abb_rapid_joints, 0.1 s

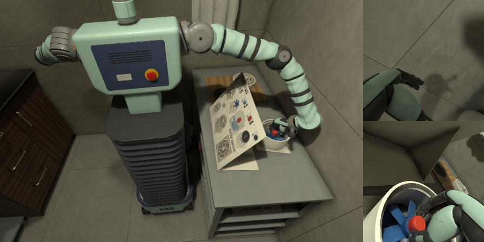R joints -18 79 -104 54 40 93 -18, -105 -619 65, 0 0 -100, 93 38 0, 22, tips 13 22 104, 20 56 105, 6 56 105. L joints 43 57 -47 133 69 -109 106, 413 177 271, 0 0 -100, -100 0 0, 81, tips 13 10 103, 18 -89 104, 3 -89 105. Torso joints 318. Base. Camera -646 -131 817, 67 -2 -74, -9 -100 -4
T_ROB_R: MoveAbsJ [-18.2,79.2,-104.3,54.4,39.7,92.7,-18.2], vmax, fine, tool0;
T_ROB_R: g_MoveTo 21.9;
T_ROB_R: Set_thumb [12.7,21.6,104.5];
T_ROB_R: Set_index [19.8,56.2,105.5];
T_ROB_R: Set_middle [5.5,56.0,105.1];
T_ROB_L: MoveAbsJ [42.9,56.8,-46.8,132.5,69.5,-109.2,106.5], vmax, fine, tool0;
T_ROB_L: g_MoveTo 80.6;
T_ROB_L: Set_thumb [12.7,10.3,103.3];
T_ROB_L: Set_index [17.8,-89.0,104.3];
T_ROB_L: Set_middle [3.5,-89.5,105.3];
Set_torso [317.7];
Set_base [0.0,0.0,0.0];

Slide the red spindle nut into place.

T_ROB_R: MoveAbsJ [-18.3,79.3,-104.2,54.9,40.4,92.4,-17.8], vmax, fine, tool0;
T_ROB_R: g_MoveTo 3.6;
T_ROB_R: Set_thumb [17.7,59.4,84.9];
T_ROB_R: Set_index [17.4,36.8,97.5];
T_ROB_R: Set_middle [4.5,38.5,96.2];
T_ROB_L: MoveAbsJ [42.8,56.8,-46.8,132.5,69.4,-109.2,106.4], vmax, fine, tool0;
